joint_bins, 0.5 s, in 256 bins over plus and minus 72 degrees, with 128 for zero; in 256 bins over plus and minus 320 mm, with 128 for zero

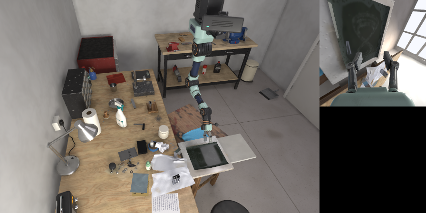R joints -7 -17 96 -13 -37 94, 378 16 77, 68 -5 -74, 73 20 65, 58. Torso joints 591. Base. Camera 1245 -572 1334, -72 15 -68, 20 98 1

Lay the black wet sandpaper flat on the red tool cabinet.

140 126 121 146 139 198 154 128 128 128 128
